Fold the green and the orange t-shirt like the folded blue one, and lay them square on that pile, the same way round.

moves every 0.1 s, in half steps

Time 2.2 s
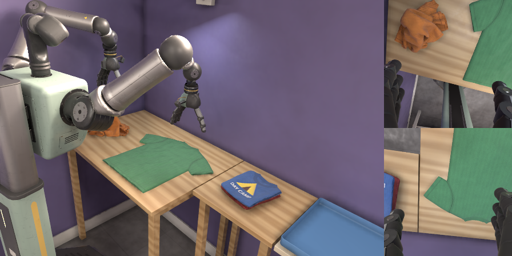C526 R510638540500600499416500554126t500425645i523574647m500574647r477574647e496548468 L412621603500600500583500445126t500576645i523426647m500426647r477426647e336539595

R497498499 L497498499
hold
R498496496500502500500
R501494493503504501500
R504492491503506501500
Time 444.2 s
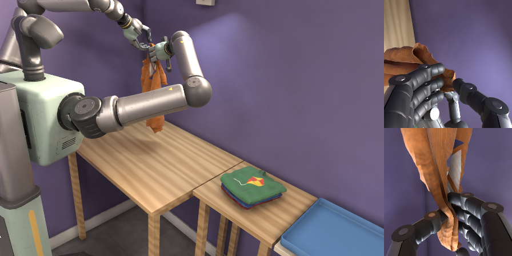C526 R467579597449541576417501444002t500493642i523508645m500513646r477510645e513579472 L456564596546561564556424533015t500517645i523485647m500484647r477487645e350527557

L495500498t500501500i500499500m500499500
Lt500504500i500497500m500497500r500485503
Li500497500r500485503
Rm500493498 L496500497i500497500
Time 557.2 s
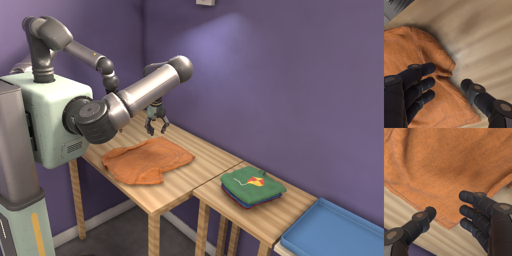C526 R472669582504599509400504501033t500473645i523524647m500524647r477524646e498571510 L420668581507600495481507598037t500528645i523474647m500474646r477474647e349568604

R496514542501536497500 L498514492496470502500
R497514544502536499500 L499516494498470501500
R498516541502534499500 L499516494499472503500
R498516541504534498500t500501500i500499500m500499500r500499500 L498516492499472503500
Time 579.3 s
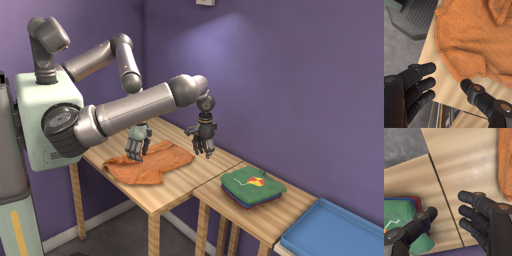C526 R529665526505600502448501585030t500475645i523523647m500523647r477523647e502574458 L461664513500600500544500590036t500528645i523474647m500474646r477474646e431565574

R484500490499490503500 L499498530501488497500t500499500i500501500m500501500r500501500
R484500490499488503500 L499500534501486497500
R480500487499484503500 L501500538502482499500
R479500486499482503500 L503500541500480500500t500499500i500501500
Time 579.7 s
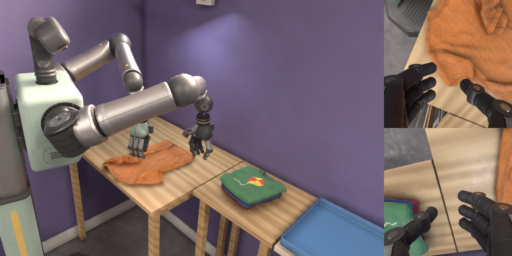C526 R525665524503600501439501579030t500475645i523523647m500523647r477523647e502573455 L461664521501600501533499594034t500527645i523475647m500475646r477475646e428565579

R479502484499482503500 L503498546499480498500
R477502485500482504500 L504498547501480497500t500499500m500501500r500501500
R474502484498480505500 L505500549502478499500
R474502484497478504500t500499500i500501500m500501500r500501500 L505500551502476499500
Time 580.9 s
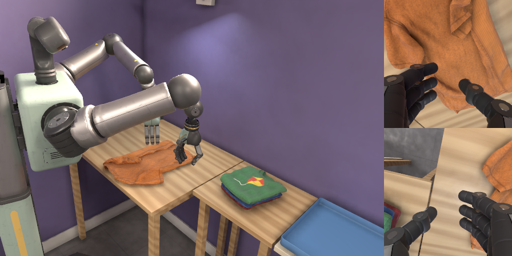C526 R511668514495600499410496544032t500475645i523524647m500524647r477524647e503570446 L469664551504600503483498599031t500525645i523477647m500477646r477477646e416568596

R479506493501484502500 L524502526502480499500
R477506494501484502500 L530506523502482499500e512496487
R476510496501482502500 L534510519501482497500e514488479
R472512498501482502500 L538510519503480496500e519498479
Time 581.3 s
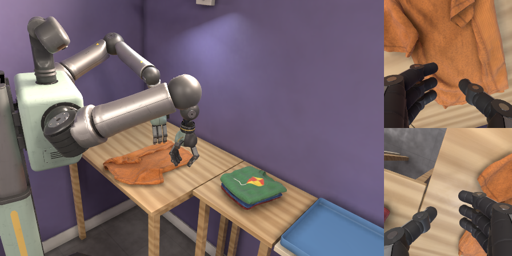C526 R506670513494600499405495532032t500475645i523524647m500524647r477524647e503570445 L477666556504600505469497595031t500525645i523477647m500477646r477477646e417567594

R470514502501480502500 L543516519503478496500e526514480
R467516505501480502500 L547520517501478497500t500499500i500501500m500501500r500501500
R466518508502480504500 L550522515501476497500t500497499i500502500
R464520509502478504500 L552522514501476497500t500499500i500501500
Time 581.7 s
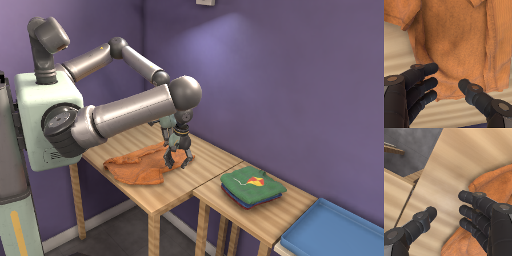C526 R499674514492600499402492517032t500475645i523524647m500524647r477524647e504572446 L488671560504600506453497588029t500524645i523478646m500477646r477477646e423571590

R464520509501478502500 L551524512504478498500
R462520510501480502500 L550526511504478498500
R462520510501480502500 L550526511503478496500
R466518513503480501500t500499500 L547526510501480497500
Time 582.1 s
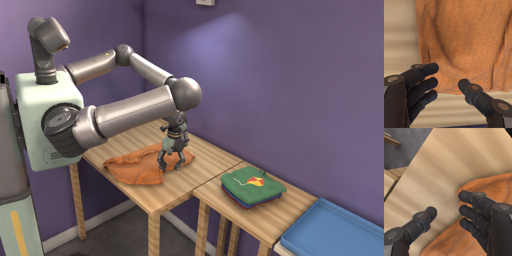C526 R492679516491600498400491501032t500475645i523524647m500524647r477524647e504574451 L499677562504600508439496579029t500524645i523478646m500478646r477478646e431578584

R468518512503482501500 L545524509501480497500
R470518511501484502500 L542522508503482496500
R470516511501484502500 L539522507503484496500
R474514511501486502500 L536520504501486497500
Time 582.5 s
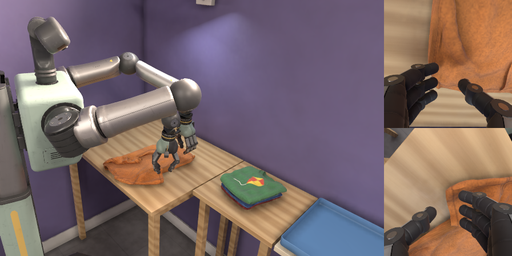C526 R486683519490600498401490489032t500474645i523524647m500524647r477524647e504576455 L509682564504599510429496570029t500524645i523478646m500478646r477478646e438585576

R478512509501490502500e496504520 L529516504501488497500
R481510507501492502500 L521512503502490499500
R487506504500494500500 L515508504502494499500
R490502503500496500500 L510504502501496497500
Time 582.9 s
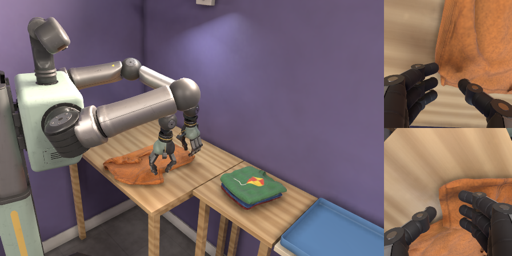C526 R483685520490599498402490483032t500474645i523524647m500524647r477524647e503577458 L514685565504599511424496565029t500524645i523478646m500478646r477478646e442589570

R494500501
L497498499500500500500
L497498499
hold
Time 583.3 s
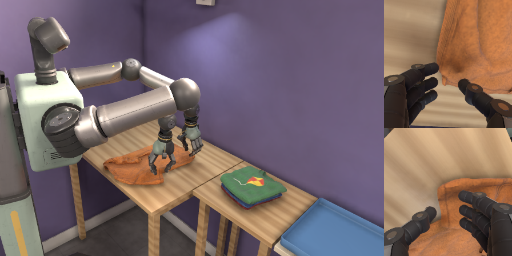C526 R482685520490599498402489482032t500474645i523524647m500524647r477524647e503577458 L515685565504599511424496565029t500524645i523478646m500478646r477478646e442590570

hold
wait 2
R497504499 L497502499
R497508499 L498508501
R498516501 L500516500
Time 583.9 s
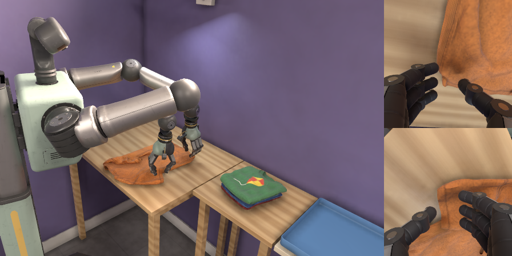C526 R482686520489599498402489482032t500474645i523524647m500524647r477524647e503577459 L515686565504599511424496565029t500524645i523478646m500478646r477478646e442591569

R499522503 L502522499
R497526504 L503528496
R496526502 L503528496e509520482
R496526500 L504526498
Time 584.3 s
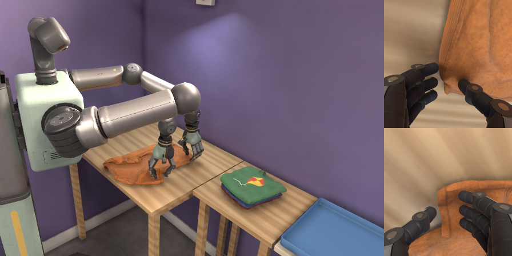C526 R482692521489599498402489483032t500474645i523524647m500524647r477524647e504581461 L516692564504599511424496565029t500524645i523478646m500478646r477478646e444594567

R496524502 L502524499
R497518504 L501518497
R497510504t500502500i500499500m500499500r500499500 L499510498t500499500i500501500r500501500
R494506501t500504499i500498500m500497499r500498500 L496508502r500500501
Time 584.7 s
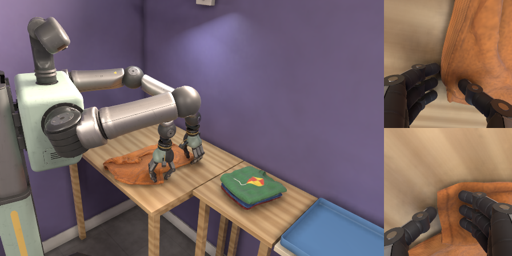C526 R482696521490599498402490483032t500474645i523524647m500524647r477524647e504584462 L517696564504599510424496565029t500524645i523480646m500478646r477478646e445597565

Rt500507498i500496499m500495499r500496499 Lt500495499i500501501m500502500r500502500
R491506500t500512496i500495498m500494498r500494498 L493506504t500491497i500503500m500504499r500504499
Rt500513496i500494498m500493498r500494498 L491506504t500487496i500505499m500506499r500507498
R491504500i500495499r500495499 L490508507i500506499m500506498
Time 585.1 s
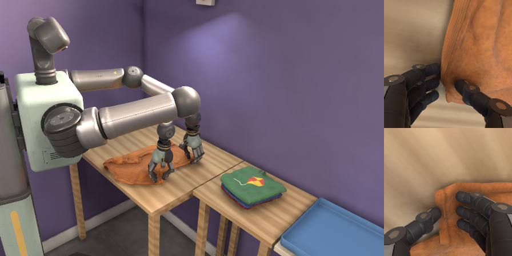C526 R481697521490599498402490483017t500483642i523519645m500518645r477519645e504584463 L517696564504599510424497565019t500517643i523481645m500481646r477481646e444597566

R491500500t500507498i500496499m500496499r500496499 L490506507t500492498m500505499r500505499
R493500499i500496500m500496500r500496500 L489504505i500505500m500504499r500504499
R493500499t500504500i500497500r500497500 L489504505t500496499m500503500
R492500497i500497500m500497500r500497500 L491504504t500497499i500504501m500503500r500503500
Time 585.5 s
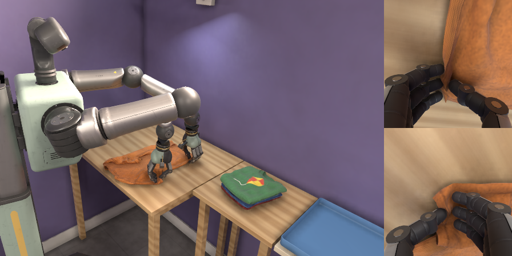C526 R480697521489599498402489482006t500490641i523514644m500513645r477514644e504585463 L516696565504599510424496565006t500510641i523487644m500486644r477486644e444597567

R492500497t500503500i500497500m500497500 L491504504t500497500m500503500
R492500497t500503500i500497500m500497500r500497500 L489504505r500502500
R493500499t500503499m500497500 L490504507t500497500i500503501m500503500r500502500
R493500499t500503499i500498500m500497500r500498500 L490504507m500503500r500503500
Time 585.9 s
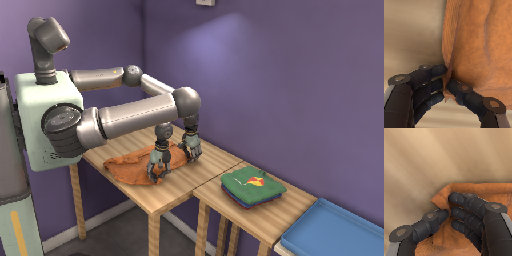C526 R479697521490599498402489483001t500492641i523511644m500511645r477511644e504585463 L515696566504599510424496565002t500507641i523489644m500488645r477489645e443597569

R493500499t500504499i500498500r500498500 Lt500497500i500503501
Rm500497499 Lt500496499m500504499r500503500
Rr500499500 Li500503500
Rt500505499i500499500m500496499r500499500 Lt500496498m500505499r500503499
R496502500 Lt500495498i500502500
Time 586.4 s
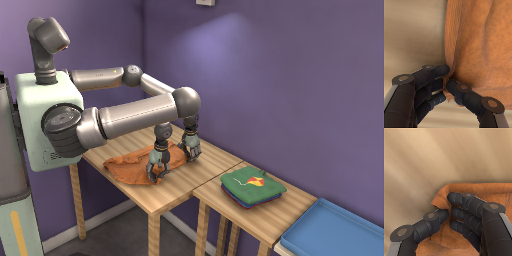C526 R478697521490599498402489483000t500493642i523509644m500511645r477508644e504585463 L515696566504599510424496565000t500506641i523493644m500488645r477492644e443597569

Ri500499500r500499500 L493504504
Rt500505498i500498500m500495499r500498500 Lr500501500
Lm500506498
Li500501500
Rm500494499 Lr500501500
Ri500499500r500499500
Rt500506498
hold
Ri500499500r500499500
R497502499m500494498
R497500499i500499500m500493498r500498500
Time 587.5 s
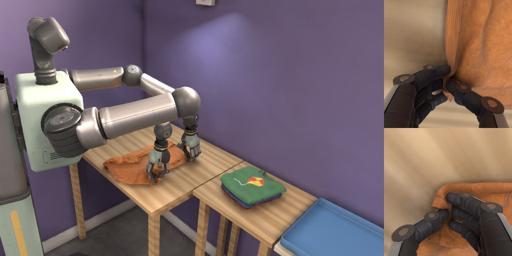C526 R478697521490599498402489482000t500493642i523506644m500511646r477506644e504585463 L515696566504599510424496565000t500506642i523494644m500488646r477494644e443597569

R496496500501502497500i500499500 L494500501
R495490498501506497500t500507497 L495496503500502500500
R493484499501508497500i500499500 L496492502
R493480499500510496500i500499500m500492498 L496488500499502498500t500495498
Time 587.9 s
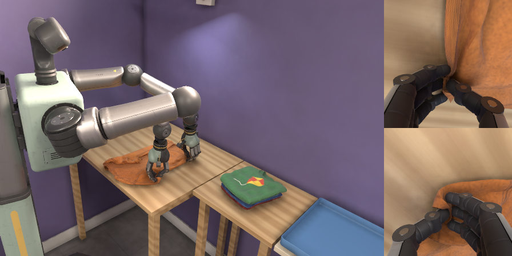C526 R478695521491600499401491486000t500494642i523505644m500511646r477505644e504584462 L514696567504599510425496566000t500506642i523494644m500488646r477494644e443596570

R493478499500512496500r500499500e495482503 L496486500499502498500
R493474499500514496500i500499500 L496484502499502498500t500499500i500499501m500505499r500498501
R490472498500514496500m500491497 L496484502499504498500t500502501i500497502m500503500r500497502
R490474498498514496500t500507497i500499500 L496486502499504498500t500501501i500498502
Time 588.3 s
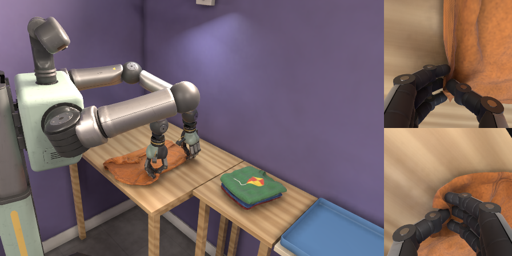C526 R476690520494600500400494496000t500494642i523505644m500511647r477504644e503580461 L514693567505599509426498567001t500506642i523493645m500488646r477493645e441594572

R490476498499514498500 L496486502
R490478498501516497500r500499500 L496488502499502498500m500503499
R491480500501516497500i500499500 L496490502499504498500t500499500i500501500r500501500
R489482501499516498500 L496492502m500503499
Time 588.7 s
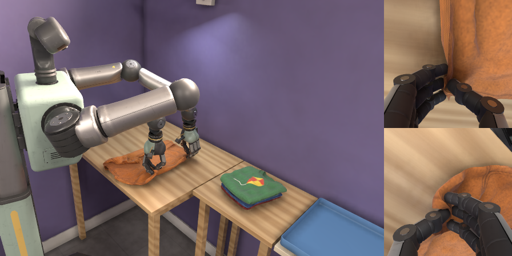C526 R475685520496600500400496507000t500494642i523504644m500512647r477503644e503577461 L514691567507599509428499569001t500507643i523492646m500489646r477492646e440592574

R487484502499518498500m500490497 L495492503498502501500
R486482503499522498500 L494494505498502501500t500498500m500504499
R482482504499524498500t500507497 L494494505
R479484506499526498500 L492494506500502500500i500501500
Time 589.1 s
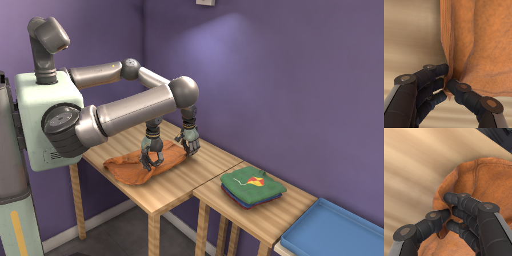C526 R472681521498600500403498523000t500495642i523503644m500511648r477503644e502576462 L513690568507599508428499570000t500507643i523493646m500489647r477492646e440591575

R478484509499528498500i500499500r500499500 L492494506500504500500r500501500
R478484509499528498500 L491494509
R476484510500528500500t500507497m500489496e492492515 L491494509498502501500i500501500
R476486510500530500500 L491494509t500498499m500505498
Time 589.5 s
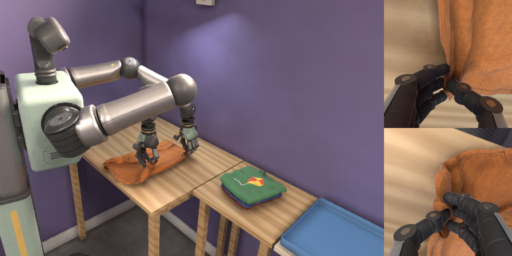C526 R468678523499600500410499543000t500495642i523503644m500512648r477502644e500575465 L512689570506600507430499571000t500507643i523494646m500489647r477493646e438590577

R478486509499528498500 L491494509499502498500
R478486509499526498500t500508497 L492494506499502498500
R479488508502524499500 L492496506498502501500
R483490506502520499500i500499500r500499500 L492498506
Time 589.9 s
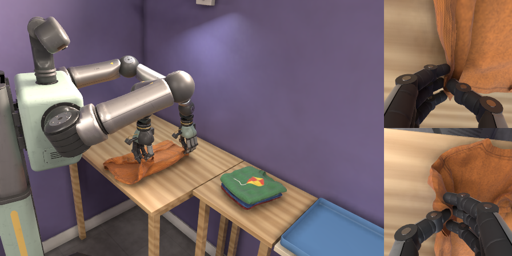C526 R463675525500600500420499560000t500495643i523503644m500512648r477502644e499574468 L511688572507600506431500572000t500507643i523494646m500489647r477493646e437589580

R487492504500516500500m500488496 L494498505
R488494504500510500500
R492496502500508500500t500508496i500499499 L496496500
R496498500m500487495
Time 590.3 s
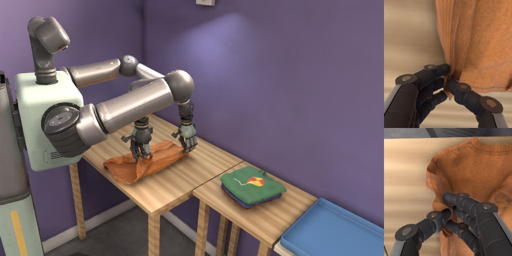C526 R461674526500600500426500568000t500496643i523502644m500512648r477502644e498574469 L510688572506600506431500573000t500507643i523494646m500489647r477493646e436589580

Rr500499500 L497498499
hold
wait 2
R496500502
R495500503500502500500 L496500500
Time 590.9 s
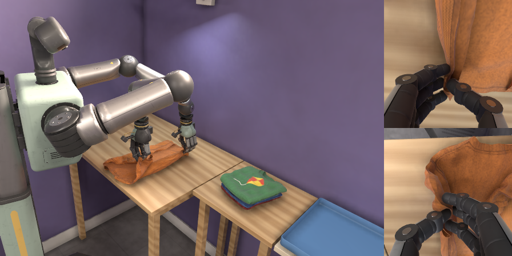C526 R461675526500600500427500568000t500496643i523501644m500512648r477501644e498574470 L510688572506600506431500573000t500507643i523494646m500489647r477493646e436589581

R493502504500504500500 L496500502
R492504506500504500500 L495500503
R491506509500506500500 L493502504
R488508513500508500500 L494502505
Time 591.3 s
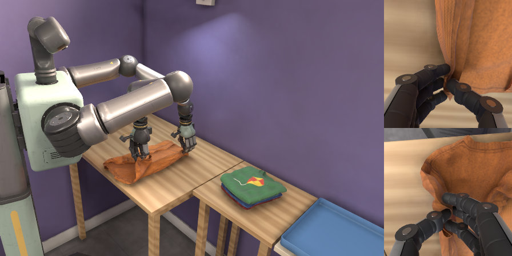C526 R459676528499600500430500571000t500496643i523501644m500512648r477501644e497575472 L509688573506600506431500573000t500507643i523494646m500489647r477493646e436589581

R487510513499508498500 L494502505
R485510514501510497500 L492504506
R485510514502510499500 L490504507
R484512517501510502500 L490504507
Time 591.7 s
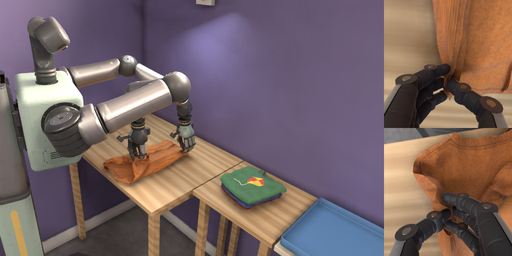C526 R457678531500600500435500576000t500496643i523501644m500512648r477501644e496577476 L508689575507600506431500572000t500507643i523494646m500489647r477493646e435589583

R484512517500512500500 L492504506498502501500
R484512517500512500500e489506523 L492504506
R484512517500510500500 L492502506
R483512515500510500500 L491502504
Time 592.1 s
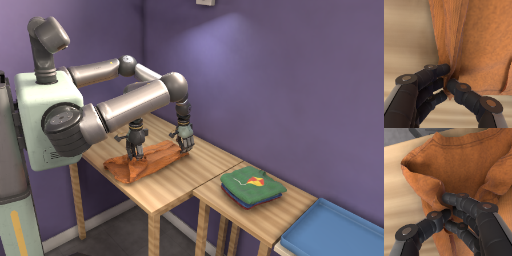C526 R453681535500600500441500581000t500496643i523501644m500512648r477501644e493579482 L507691576506600505432501573000t500507643i523494646m500489647r477493646e434590585

R485510514502510499500 L492504506
R487510513502510499500 L494504505
R487510513500510500500 L493502504501500502500
R487508511500508500500 L493502504
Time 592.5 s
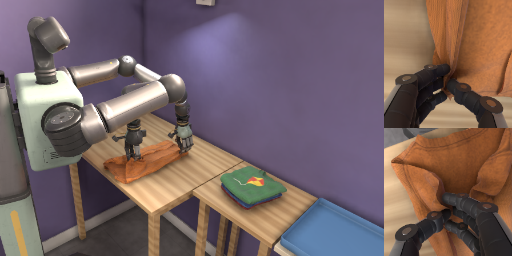C526 R451684539500600500448500585000t500496643i523501644m500512648r477501644e491582486 L505692578505600505432500573000t500507643i523494646m500489647r477493646e433590586

R488506508500506500500 L495502503
R490504507500506500500 L495500503
R494502505
R497502504502502499500 L497500499
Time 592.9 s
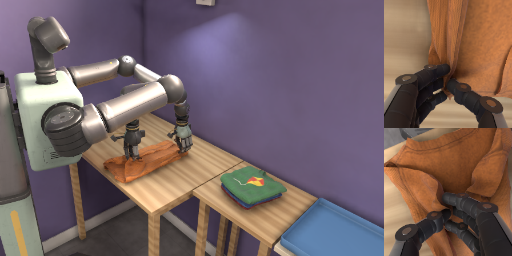C526 R449685540500600500451500587000t500496643i523501644m500512648r477501644e490583488 L505692579505600505432500573000t500507643i523494646m500489647r477493646e433590586

hold
hold
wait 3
L499496498
hold
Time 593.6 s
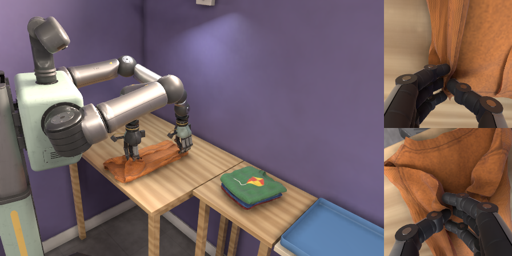C526 R449685540500600500451500587000t500496643i523501644m500512648r477501644e490583488 L505692578505600505432500573000t500507643i523494646m500489647r477493646e433590586

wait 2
R497498499
R496500500
R494502501500502500500 L497500499
R493502504 L497500499498500501500
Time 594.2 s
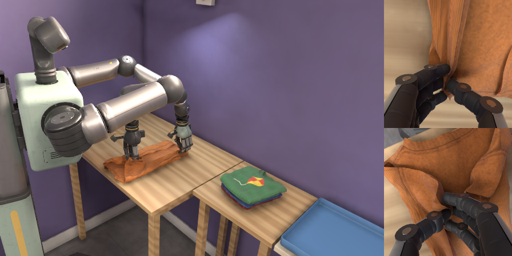C526 R449685541500600500451500587000t500496643i523501644m500512648r477501644e490584489 L505692578505600505432500573000t500507643i523494646m500489647r477493646e433590586

R491502504500502500500 L496502500
R487504506500502500500
R488506508500504500500 L496502502
R488506508
